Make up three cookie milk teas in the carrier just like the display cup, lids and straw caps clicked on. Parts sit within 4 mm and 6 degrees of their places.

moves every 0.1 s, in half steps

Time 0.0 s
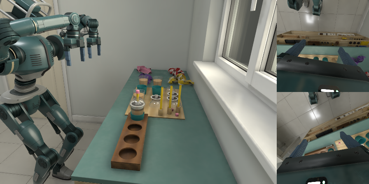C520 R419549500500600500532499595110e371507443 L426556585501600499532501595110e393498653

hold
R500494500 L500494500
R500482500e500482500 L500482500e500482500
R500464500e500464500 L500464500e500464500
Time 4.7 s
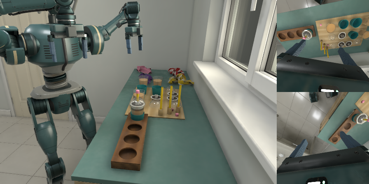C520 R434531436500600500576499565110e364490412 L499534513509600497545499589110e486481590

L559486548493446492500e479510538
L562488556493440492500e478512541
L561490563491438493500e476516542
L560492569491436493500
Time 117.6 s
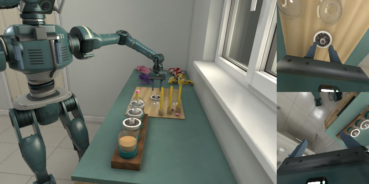C520 R418531409500600500570500571110e353490373 L535608555500600500401500513040e473523586

L502544499
L502542499
L500536500
L500526500
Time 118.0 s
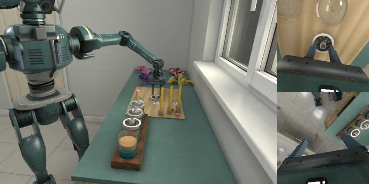C520 R418531409500600500570500571110e353490373 L535617555500600500401500513040e476524584

L500516500
hold
L498502501
L500500500500500500460
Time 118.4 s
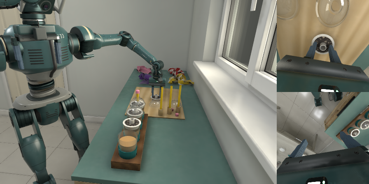C520 R418531409500600500570500571110e353490373 L535618555500600500401500513040e477524583

L500500500
hold
hold
hold
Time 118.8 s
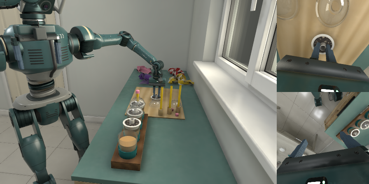C520 R418531409500600500570500571110e353490373 L535618554500600500401500513020e477524583

hold
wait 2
L500486500
L498468497
L494446483
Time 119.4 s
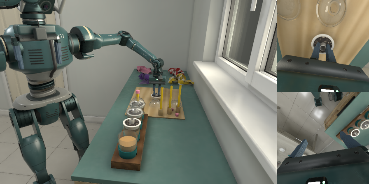C520 R418531409500600500570500571110e353490373 L534613554500600500401500513020e475524584

L491430466
L482428443
L477436423
L474442411
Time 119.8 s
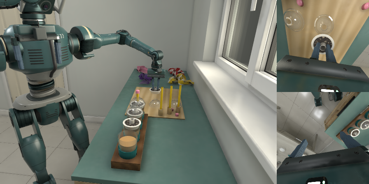C520 R418531409500600500570500571110e353490373 L530598540501600500401501513020e473522586

L473446409
L472446407
L473448409
L473450409
